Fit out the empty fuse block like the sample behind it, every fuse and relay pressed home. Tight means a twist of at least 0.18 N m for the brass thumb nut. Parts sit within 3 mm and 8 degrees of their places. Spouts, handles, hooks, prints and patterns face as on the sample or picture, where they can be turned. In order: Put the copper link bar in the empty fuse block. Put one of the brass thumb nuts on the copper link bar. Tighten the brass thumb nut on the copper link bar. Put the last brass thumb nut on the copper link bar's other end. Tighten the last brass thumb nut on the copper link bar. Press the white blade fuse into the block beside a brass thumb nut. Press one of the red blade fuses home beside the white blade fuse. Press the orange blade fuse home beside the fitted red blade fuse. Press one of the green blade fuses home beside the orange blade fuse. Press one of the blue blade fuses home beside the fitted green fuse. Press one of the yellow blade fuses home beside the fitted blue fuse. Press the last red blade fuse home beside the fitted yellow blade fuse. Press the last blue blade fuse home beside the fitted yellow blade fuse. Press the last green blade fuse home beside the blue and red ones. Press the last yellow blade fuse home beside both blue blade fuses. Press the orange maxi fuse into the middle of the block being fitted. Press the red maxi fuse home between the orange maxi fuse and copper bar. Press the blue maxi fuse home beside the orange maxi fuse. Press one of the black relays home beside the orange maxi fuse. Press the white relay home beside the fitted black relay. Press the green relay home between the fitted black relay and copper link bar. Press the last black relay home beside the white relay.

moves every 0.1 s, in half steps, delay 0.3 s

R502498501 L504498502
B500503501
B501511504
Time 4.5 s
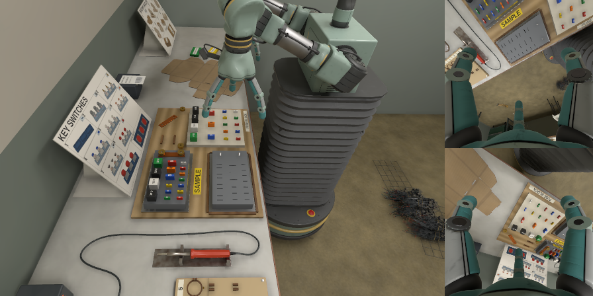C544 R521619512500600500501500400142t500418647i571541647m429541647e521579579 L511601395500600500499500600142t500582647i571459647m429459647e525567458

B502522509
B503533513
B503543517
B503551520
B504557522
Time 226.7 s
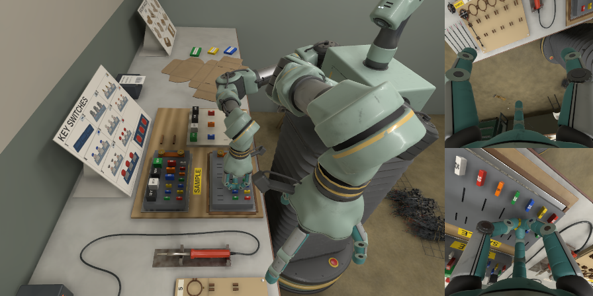C544 R517675385499600500503500400000t500492644i504506644m495506644e512625455 L537601301500600500479500598142t500582647i571459647m429459647e538568366

hold
R500510504i463475454
R500498504
R501494503
hold
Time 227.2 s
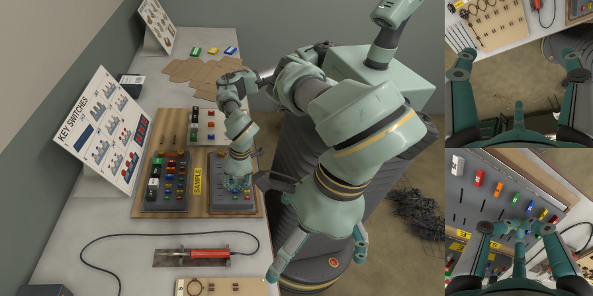C544 R517676385499600500503500400000t500492644i504506644m495506644e512626455 L537601301500600500479500598142t500582647i571459647m429459647e538568366

R503496503
hold
hold
R503496503
Rt500518488i477485480m523485481
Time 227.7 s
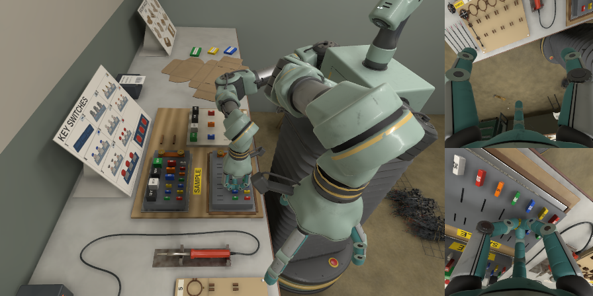C544 R516676385500600500503500400000t500492644i504506644m495506644e512626455 L537601300500600500479500598142t500582647i571459647m429459647e538568366

R503498503t500501500i499500500m501500500
R503490503t500499500i501500500m499501500
R503474503t500498500i502501500m498501500
R500462511t500497499i502501499m498501499
R494454524t500491500i510504500m493503500e492478514
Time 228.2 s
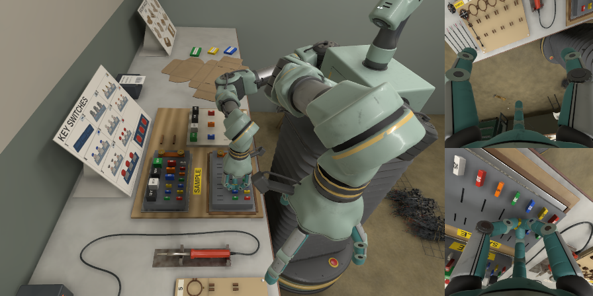C544 R517675386500600500503500400005t500489645i506508646m493508645e512625455 L537601301500600500479500598142t500582647i571459647m429459647e538568366

R488462549t500489502i512505501m490504501
R481476577i511504501m490504502
R473488606t500495502i507502501m493502502
R467496629i504500501m496501501
R463498643
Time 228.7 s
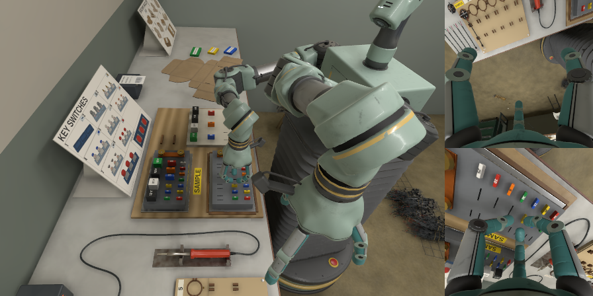C544 R515668392500600500503500400025t500479646i517512646m484511645e509622461 L537601300500600500479500598142t500582647i571459647m429459647e538568366

R463498649t500499500m498500500
R463498649m499500500
R463498649
R464498647
R462496647
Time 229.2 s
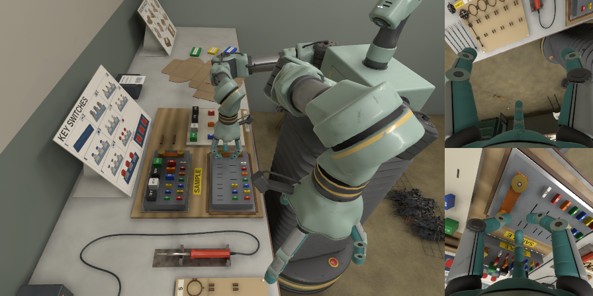C544 R506668425500600500503500400031t500476646i520512647m480512646e508621491 L537601301500600500479500598142t500582647i571459647m429459647e538568366

R463498643
R465498635
R471504620
R475512600
R481522575
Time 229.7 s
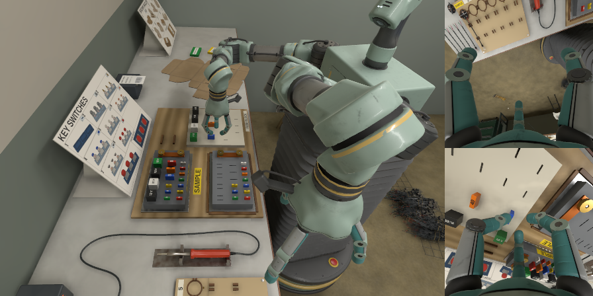C544 R498668452500600500503500400031t500476646i520512647m480512646e515619520 L537601301500600500479500598142t500582647i571459647m429459647e538568366

R487528551
R494524530
R498514514
hold
hold
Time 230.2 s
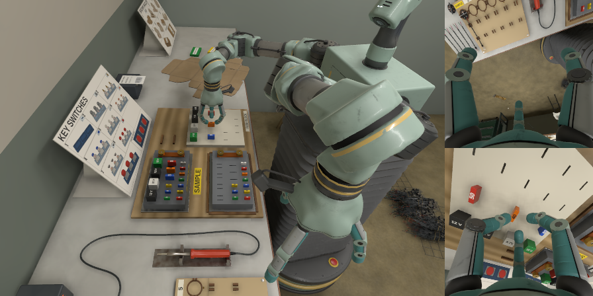C544 R494673469500600500503500400031t500476646i520512647m480512646e523620532 L537601301500600500479500598142t500582647i571459647m429459647e538568366

hold
hold
hold
R503496497
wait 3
R502510496t500504500i496498500m503498500
R502522496t500505500i496497500m504498500
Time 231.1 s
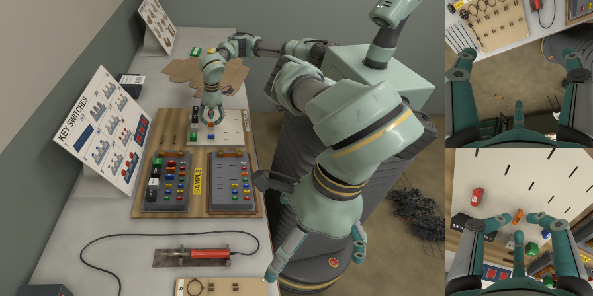C544 R494673469500600500503500400031t500476646i520512647m480512646e523620533 L537601301500600500479500598142t500582647i571459647m429459647e538568366

R502526496i495497500m504498500
R501520498t500505500i495497500m504498500
R503510499t500505500i495497500m504498500
Rt500505500i495497500m504497500
Rt500505500i495497500m504497500
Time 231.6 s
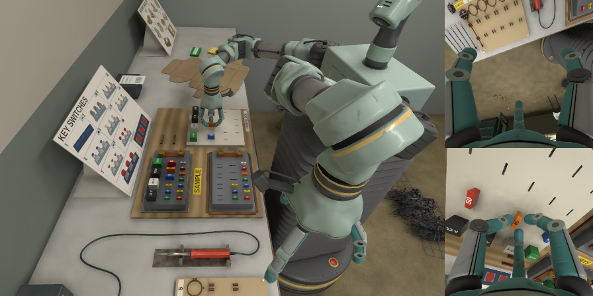C544 R494677468500600500503500400021t500482646i516509647m484510647e523623532 L537601301500600500479500598142t500582647i571459647m429459647e538568366

R502498501t500499500i499500500m504497500
Ri500500499m505497500
Rt500499499m503498499
Rt500518491i480487487m518490488
R503494499t500533480i464479469m532481470
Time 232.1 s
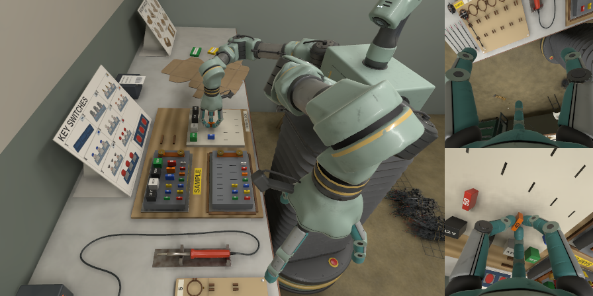C544 R494678468500600500503500400013t500484647i512507647m489507647e523623532 L537601301500600500479500598142t500582647i571459647m429459647e538568366

R503480499t500540469i459475453m538476455
R503460497500498500500i464476457m535476458
R505440489500488500500t500537470i463476455m536477456
R508428477500472500500
R515436461500448500500t500536471i464475456
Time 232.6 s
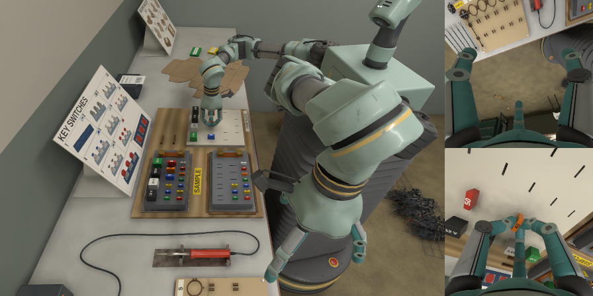C544 R494676468500600500503500400002t500488645i504506644m494506644e523622532 L537601301500600500479500598142t500582647i571459647m429459647e538568366

R521452446500426500500m536476456
R527472431500404500500
R530486419500390500500
R530494413500380500500
R531496411500378500500
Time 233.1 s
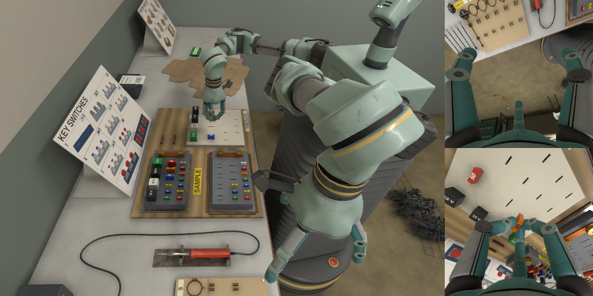C544 R497664458500600500550500413002t500488645i504506644m495506644e518613526 L537601301500600500479500598142t500582647i571459647m429459647e538568366

R531496411500376500500
R533498412500378500500
R531498411500376500500
R533498412500376500500
R533496412500376500500
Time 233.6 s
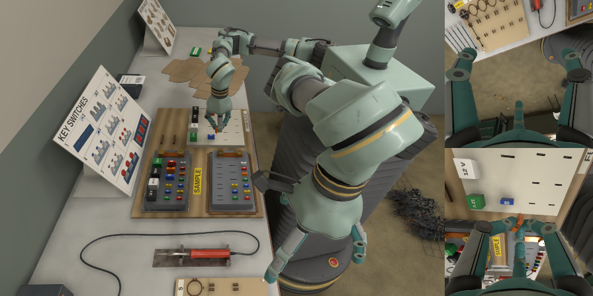C544 R503664441500600500597500476002t500488645i504506644m495506644e511608510 L537601301500600500479500598142t500582647i571459647m429459647e538568366

R533498412498378499500
R533498412498378499500
R530498413498378499500
R529498417499382502500
R528500425499392502500
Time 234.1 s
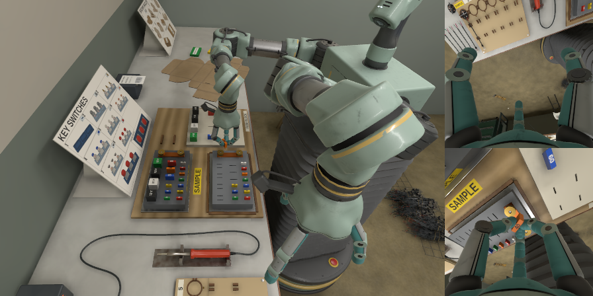C544 R510664422500600500578499563002t500488645i504506644m495506644e507602492 L537601301500600500479500598142t500582647i571459647m429459647e538568366

R525506437500408500500e502498429
R519516449500426500500e502510444
R515524465498446499500e501518461
R509526478498464499500e501514477
R507518490e500512489
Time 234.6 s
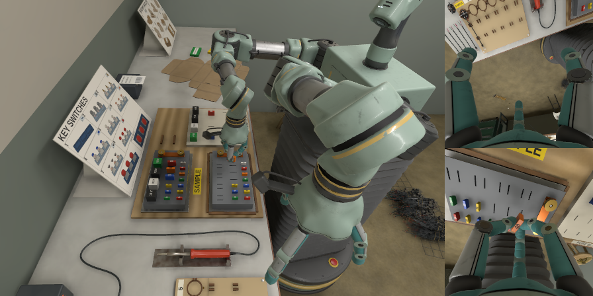C544 R515666405500600501509499600002t500488645i504506644m495506644e507599475 L537601300500600500479500598142t500582647i571459647m429459647e538568366

hold
hold
R502498501499500502500
hold
hold
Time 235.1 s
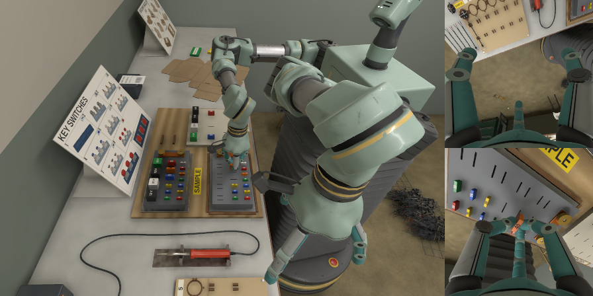C544 R516669403500600500498500600002t500488645i504506644m495506644e507600472 L537601301500600500479500598142t500582647i571459647m429459647e538568366

R501498503500500500500
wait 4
R503498503
R502498505
hold
hold
hold
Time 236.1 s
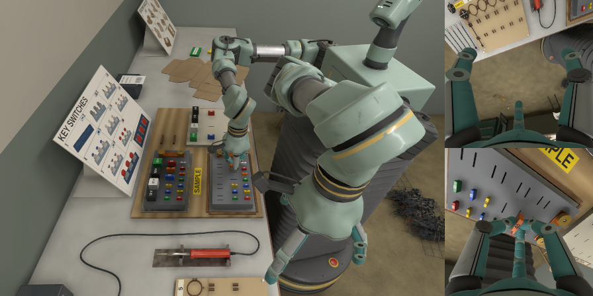C544 R516669403500600500498500600002t500488645i504506644m495506644e507600472 L537601301500600500479500598142t500582647i571459647m429459647e538568366

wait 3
R502500501500496500500
R500502500500492500500
R500506500
R502508501
R501508503
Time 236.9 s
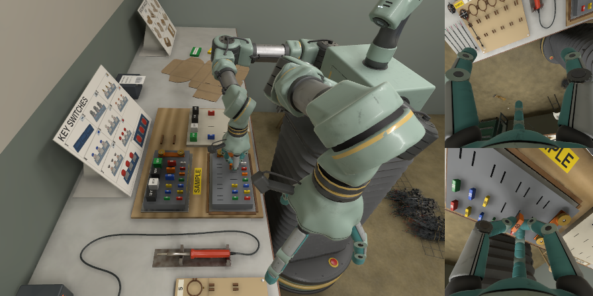C544 R516670403500600500495500600002t500488645i504506644m495506644e507600472 L537601301500600500479500598142t500582647i571459647m429459647e538568366

R501508503
hold
hold
hold
R502512501
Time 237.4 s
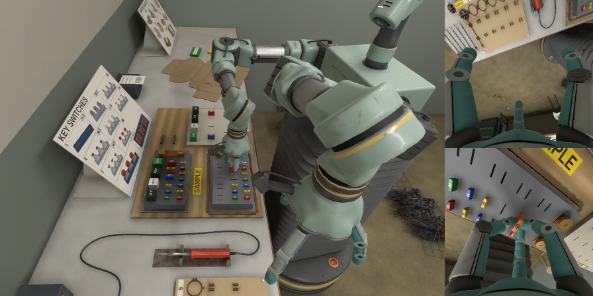C544 R515672403500600500494500600002t500488645i504506643m494506644e507602472 L537601301500600500479500598142t500582647i571459647m429459647e538568366

R502522501
R502530501
R501532503
R501530503t500535472
R501522503
R501506503t500535472
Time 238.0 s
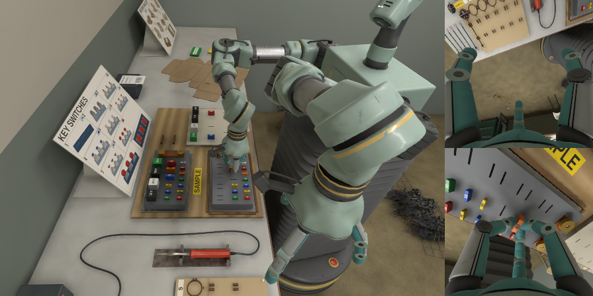C544 R515674403500600500494500600002t500489644i504507643m494507644e507603471 L537601301500600500479500598142t500582647i571459647m429459647e538568366

R501494503
R501492503
hold
hold
hold
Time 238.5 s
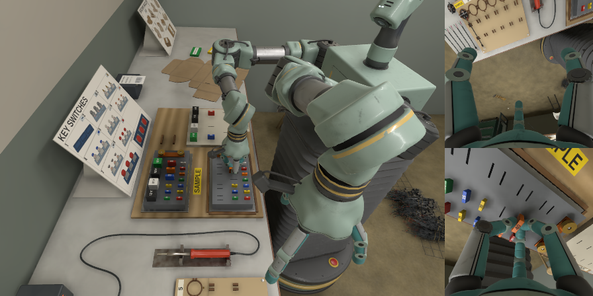C544 R515674403500600500494500600003t500489644i504507643m494507644e507603471 L537602300500600500479500598142t500582647i571459647m429459647e538568366

R503496503t500520488i478485481m522485481
R503492503t500501500i499500500m501500500
R503476503t500499500i501501500m499501500
R502458505t500498500i502501500m498501500
R497452516t500498499i502501499m498501499
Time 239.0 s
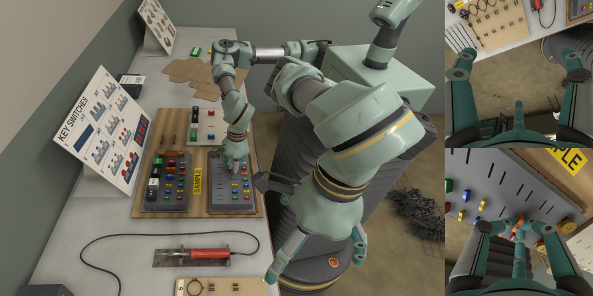C544 R515674403500600500494500600003t500488645i504507644m494506644e507603471 L537601300500600500479500598142t500582647i571459647m429459647e538568366

R493462536t500492499i509504500m492504500
R485478565t500492500i511504501m490504501
R478488597t500494501i511503502m490503502
R469494624500502500500i508501502
R465496644t500498501m496501501
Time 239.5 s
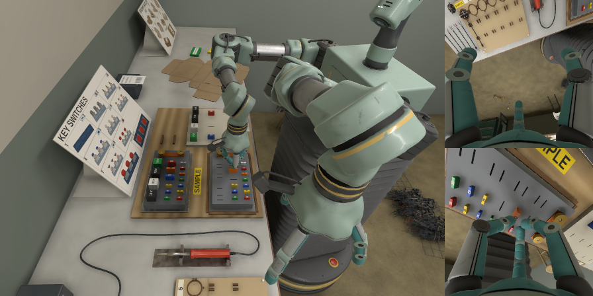C544 R514667408500600500494500600020t500479645i512511644m486510645e506598477 L537601300500600500479500598142t500582647i571459647m429459647e538568366

R463498654
R464498656
R464498656
R464498656502502501500
R464498656
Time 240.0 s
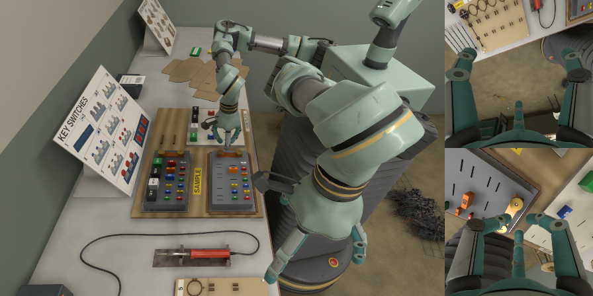C544 R507666434500600500495500600031t500476646i520512646m480512646e510596507 L537601301500600500479500598142t500582647i571459647m429459647e538568366

R463498654i501500500
R464500646500502500500
R469502635
R473514615
R478526593
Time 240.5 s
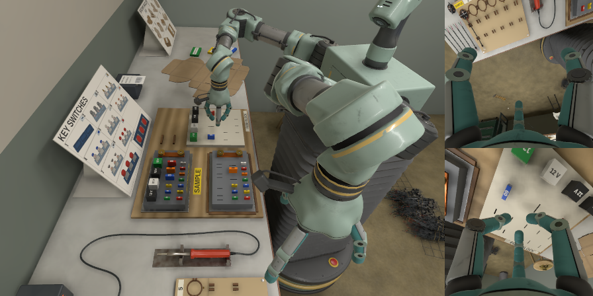C544 R498667470500600500496500600031t500476646i520512646m480512646e524596535 L537601301500600500479500598142t500582647i571459647m429459647e538568366

R485534565
R491532542
R498520521
hold
hold
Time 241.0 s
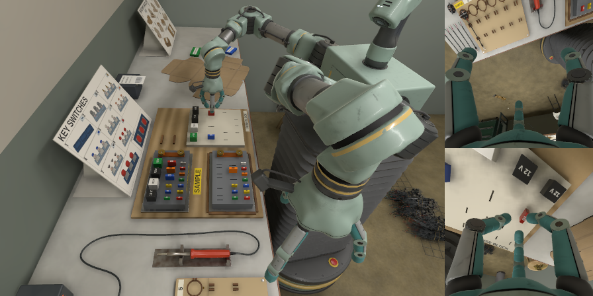C544 R494672490500600499496501600032t500476646i521512646m480512646e534599546 L537601301500600500479500598142t500582647i571459647m429459647e538568366

hold
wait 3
R502496494
hold
hold
hold
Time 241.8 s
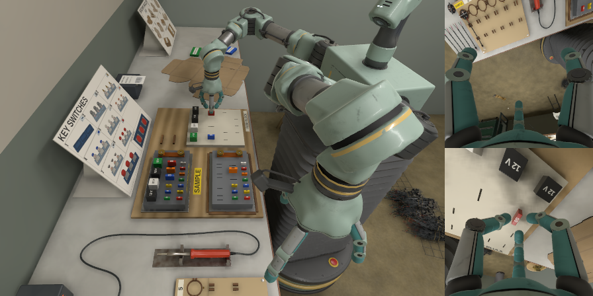C544 R493673490500600500496500600032t500476646i521512646m480512646e534600547 L537601301500600500479500598142t500582647i571459647m429459647e538568366

hold
R503510499t500504500i496498500m504497500
R503522499
R503526499t500504500
R503520499t500504500i496498500m504498500
R503510499t500504500i496498500m504498500
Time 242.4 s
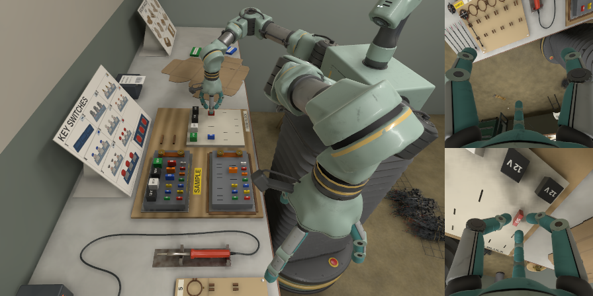C544 R494676490500600500496500600025t500479646i518510646m482510646e533601547 L537601301500600500479500598142t500582647i571459647m429459647e538568366

R503504499t500504500i496498500m504498500
Rt500504500i496498500m504498500
Rt500504500i496498500m504497500
Rt500499500i496497500m504497500
Ri496497500m500500499
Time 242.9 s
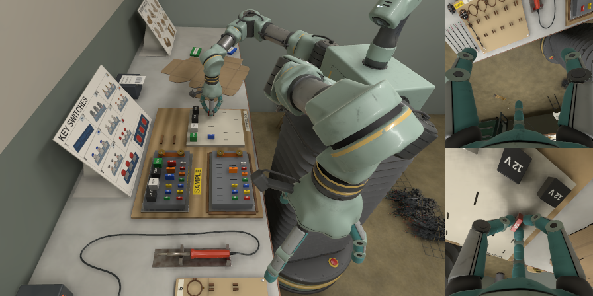C544 R494678490500600500496500600015t500484646i513508647m487508647e533602546 L537601301500600500479500598142t500582647i571459647m429459647e538568366

R503486499i495496500
R503470499i495496500
R503448493500508500500i494496499m499500500
R507432483500520500500t500509496i490493493m509494495
R511432463500540500500t500524486i473484476m527484480
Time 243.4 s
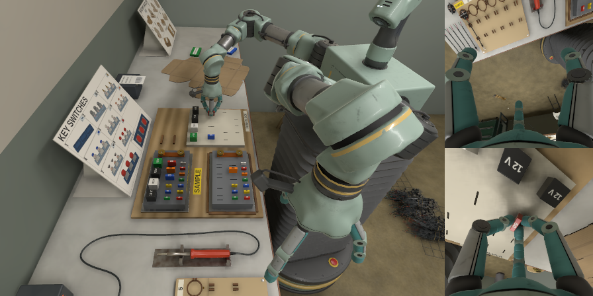C544 R494676490500600500497500600012t500482647i508505648m488507646e533602546 L537601301500600500479500598142t500582647i571459647m429459647e538568366

R518444442500562500500t500536474i463477457m538478461
R525462421500584500500t500537471i462476450m537478457
R528480403500604500500t500536472i463476451
R530490393500616500500m536478458
R532496390500622500500t500534474i463475452
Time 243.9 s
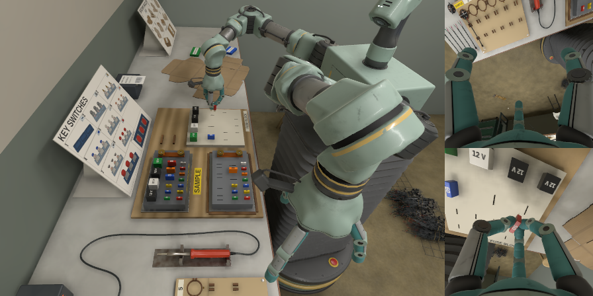C544 R496665482500600500529500596002t500487645i503505645m494505643e530597543 L537601301500600500479500598142t500582647i571459647m429459647e538568366

R534498389500624500500
R534498389498626499500
R534498389498626499500
R532498390498626499500
R532498390498626499500
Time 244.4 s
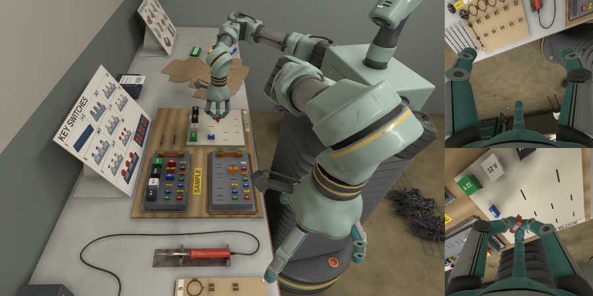C544 R502664459500600500592500539002t500487644i503505645m494505643e518601527 L537601301500600500479500598142t500582647i571459647m429459647e538568366

R532498390500626500500
R533498390500626500500
R534498389500626500500
R533498392500622500500
R530498400499614502500
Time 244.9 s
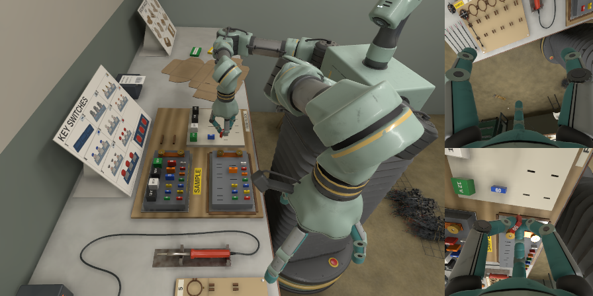C544 R509664433500600500582500442002t500487644i503505645m494505643e509609505 L537601301500600500479500598142t500582647i571459647m429459647e538568366

R527504411499600502500
R522512427497584501500
R519520445498566499500
R513526464498546499500
R509522480500528500500
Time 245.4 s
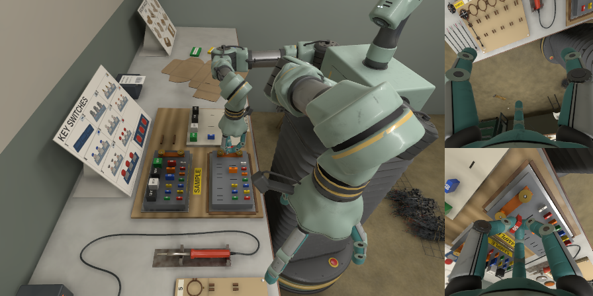C544 R514665413500600500519500402002t500487644i503505645m494505643e506617482 L537601301500600500479500598142t500582647i571459647m429459647e538568366

hold
hold
R502500501
hold
hold
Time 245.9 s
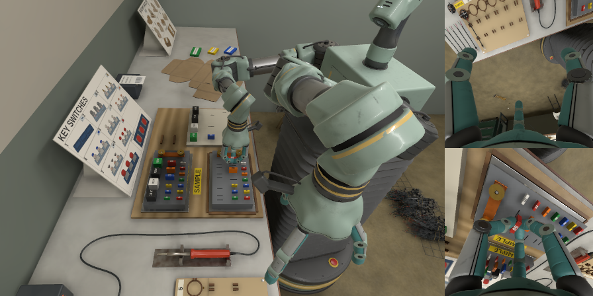C544 R516669409500600500502500400002t500487644i503505645m494505643e507622477 L537601301500600500479500598142t500582647i571459647m429459647e538568366

hold
hold
R500498504
hold
hold
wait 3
